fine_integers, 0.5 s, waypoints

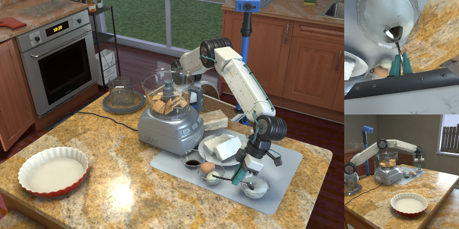R 720 576 986, 36 -27 -89, 73 68 9, 7. Camera 1534 1024 1858, -62 -56 -55, -65 76 -3
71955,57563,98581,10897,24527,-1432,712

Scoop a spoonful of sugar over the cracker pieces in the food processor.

72117,57376,98087,12112,26846,154,0
